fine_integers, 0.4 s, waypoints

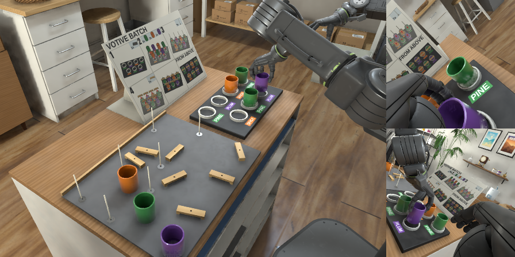R 520 -257 186, -3 44 -90, 59 73 34, 81, tips 13 -10 103, 18 89 104, 3 90 105, -11 90 102, -24 88 86. L 559 -17 90, 0 0 -100, -93 -36 0, 45, tips 12 -6 105, 21 -64 105, 5 -65 105, -8 -36 47, -18 -35 43. Base. Camera -129 807 662, 63 -46 -62, -59 -81 1
51969,-25678,18650,-8930,-27640,-6282,8060,1255,-1036,10329,1770,8900,10427,333,8963,10528,-1052,8991,10217,-2364,8785,8575,55860,-1742,8986,-25861,17766,30,4535,1202,-637,10474,2054,-6401,10544,532,-6463,10549,-845,-3599,4733,-1805,-3483,4280,0,0,0

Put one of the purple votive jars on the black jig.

51951,-25617,18684,-8931,-27643,-6276,8060,1252,-1034,10329,1776,8898,10428,330,8961,10529,-1056,8989,10218,-2368,8783,8577,55816,-1463,8786,-25903,17771,39,3079,1270,-2243,10370,1883,-5654,10423,512,-5723,10406,-865,-3540,4699,-1749,-3404,4338,39,-22,-3
